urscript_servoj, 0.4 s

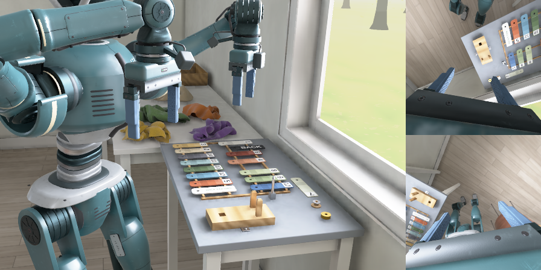R joints 130 45 -100 109 -58 98 -116, 376 -179 412, 0 0 -100, 0 -100 0, 110. L joints 128 43 -102 107 -60 96 -109, 392 167 398, 0 0 -100, -13 99 0, 84. Torso joints 466. Base. Camera 869 -810 668, -49 81 -33, 85 53 3
servoj([2.2654, 0.7936, -1.7526, 1.9081, -1.0103, 1.7141, -2.0308]) # right
rq_move(0) # right
servoj([2.2306, 0.7454, -1.7746, 1.8722, -1.0423, 1.6725, -1.9090]) # left
rq_move(60) # left
set_torso([0.466])
set_base([0.000, 0.000, 0.0000])

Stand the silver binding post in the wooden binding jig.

servoj([2.2649, 0.7923, -1.7529, 1.9076, -1.0105, 1.7138, -2.0303]) # right
servoj([2.2466, 0.8707, -1.9172, 1.9675, -1.1113, 1.5847, -1.4155]) # left
rq_move(182) # left
set_base([0.000, 0.000, 0.0002])
